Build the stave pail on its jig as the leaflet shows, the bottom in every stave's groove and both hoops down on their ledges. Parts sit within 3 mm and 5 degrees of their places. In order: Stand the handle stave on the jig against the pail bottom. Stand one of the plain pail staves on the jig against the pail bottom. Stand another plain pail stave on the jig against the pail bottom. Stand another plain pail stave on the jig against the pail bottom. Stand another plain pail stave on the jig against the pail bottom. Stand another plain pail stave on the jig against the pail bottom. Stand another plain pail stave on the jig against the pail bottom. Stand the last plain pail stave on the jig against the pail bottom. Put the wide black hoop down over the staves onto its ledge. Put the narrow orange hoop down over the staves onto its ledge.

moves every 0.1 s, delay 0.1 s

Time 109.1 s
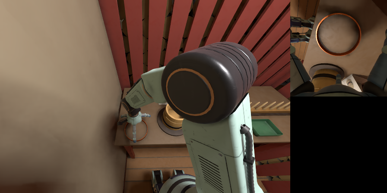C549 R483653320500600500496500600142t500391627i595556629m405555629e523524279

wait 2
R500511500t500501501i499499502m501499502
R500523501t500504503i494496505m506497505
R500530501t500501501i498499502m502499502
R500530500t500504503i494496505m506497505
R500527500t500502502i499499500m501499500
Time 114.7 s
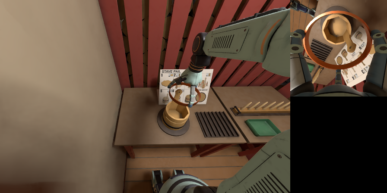C549 R553597343499600501495499600142t500409641i577544642m424544643e552510259

Rt501512505i481490507m519490507
hold
hold
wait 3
R499507500
R498515500
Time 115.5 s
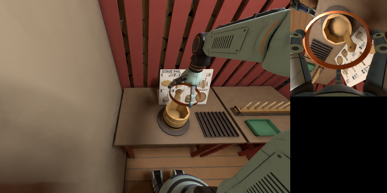C549 R554597343500600501495499600142t500409641i577544642m424544643e552510259

R499525501
R500532501
R500537500
R500539499
R500537498t501512504i480490507
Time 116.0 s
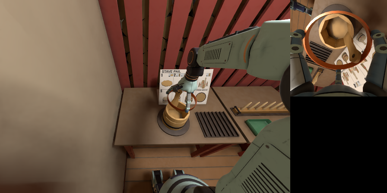C549 R553612343500600500496500600142t500409641i577544642m424544643e552512264

R500533497t501512504
R500525497t501512505
R500517498t501512505
R500508499
R500502500
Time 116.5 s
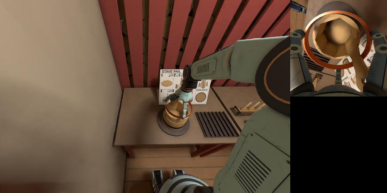C549 R553628342500600500496500600142t500408640i576544643m424543643e553514271

hold
hold
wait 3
R500503499501500500500
R500506498t501512505i482489507
R500508497
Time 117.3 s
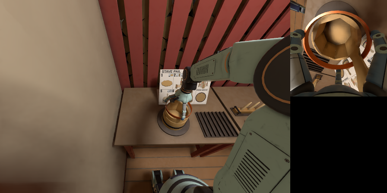C549 R553630342500600501496499600142t500408640i576544642m424543643e553515271

R500509498
R501508499
R501508499t501512505m518490507
R500510500t501512505
R500512500t501512505i482489507
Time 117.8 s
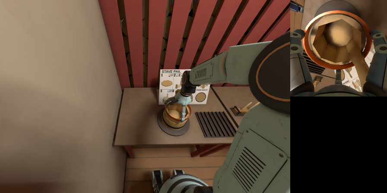C549 R553635341500600501496499600142t500408640i576544643m424543643e553515273

R500513500t501512505
R500513500t501512505
R500510500t501513505
R500507500t501513505
R500504500t501513505
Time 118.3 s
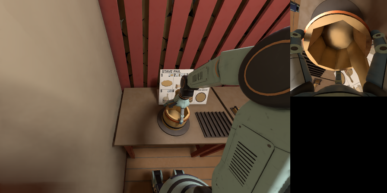C549 R553641341500600501496499600142t500408640i576544643m424543643e553518277

R500502500t501509504i487491505m513493505
Rt500503501i496497502m504498502
Rt500499499i501501499m499501499
Rt500497498i502502498m497502498
Rt500495497i504503497m496502497
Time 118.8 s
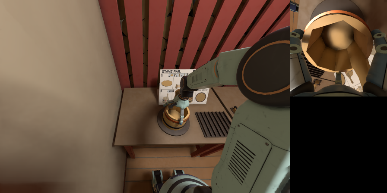C549 R553642341500600501496499600142t500407639i578545641m422544642e553518278

Rt500496497m495502496
Rt500498499i503502498m496503497
Ri502501498
Rt500501501i502501499m498502499
Rm499501499
Ri501501499
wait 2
R500489500t500494496i506503496m495503496
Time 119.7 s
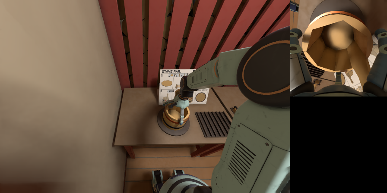C549 R553642341500600501496499600142t500404637i583548638m417548638e553518278

R500476500t500487490i513507491m488507491
R500467497t500488490
R500464494
R501462485
R504463476501500500500
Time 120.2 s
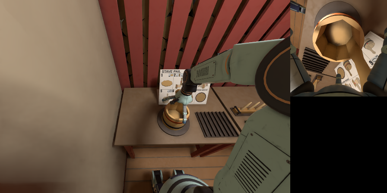C549 R553629340500600502496498600142t500391628i595555629m405555629e553514269

R512467469505500499500
R521472467508500497500
R530477469511500496500
R536481472513501495500
R537483474512501495500
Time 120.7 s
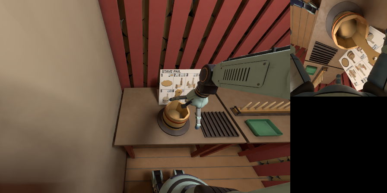C549 R562612325503599514495486599142t500391627i596555629m405555629e552506241

R536485476511500495500
R529488482507500496500
R521492488503500498500
R511496495
R504499498
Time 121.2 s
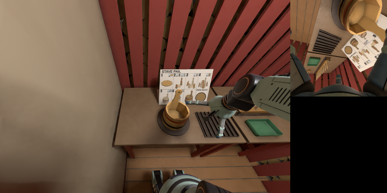C549 R580604314509595531494469595142t500391627i596555629m405555629e544507223

hold
hold
hold
hold
hold
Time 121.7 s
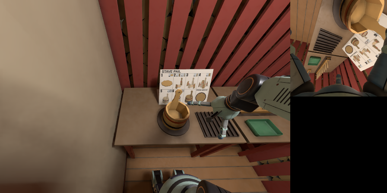C549 R581604314509595531494470595142t500391627i596555629m405555629e543507222

hold
hold
hold
hold
hold
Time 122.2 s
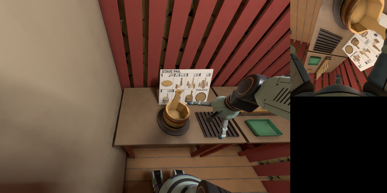C549 R581604314509595531494470595142t500391627i596555629m405555629e543507222

done
